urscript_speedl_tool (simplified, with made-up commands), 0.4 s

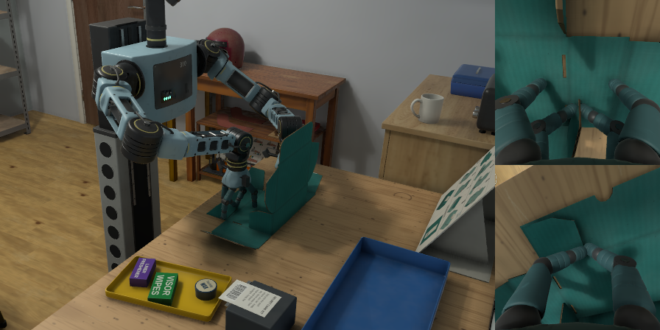R -15 776 1380, -1 100 1, 78 0 63, 0, tips 17 5 125, 19 16 132, -19 60 131, -19 -60 131. L 149 777 1502, 1 100 0, 51 0 86, 83, tips 19 50 131, 19 -49 131, -19 -7 124, -19 8 124. Base. Camera 798, 1 42 91, 100 -3 0

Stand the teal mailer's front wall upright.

right: speedl(in_tool([0.001, 0.003, -0.018, -0.02, -0.06, -0.05]), a=5)
right: rq_move(252)
right: set_thumb([0.000, -0.012, -0.001])
right: set_index([0.000, 0.055, 0.017])
right: set_middle([0.000, 0.012, 0.000])
right: set_ring([0.000, -0.013, 0.001])
left: speedl(in_tool([-0.008, -0.023, 0.005, 0.00, 0.00, 0.00]), a=5)
left: rq_move(67)
left: set_thumb([0.000, 0.000, 0.000])
left: set_index([0.000, 0.000, 0.000])
left: set_middle([0.000, 0.000, 0.000])
left: set_ring([0.000, 0.000, 0.000])
set_base([0.000, 0.000, 0.000])
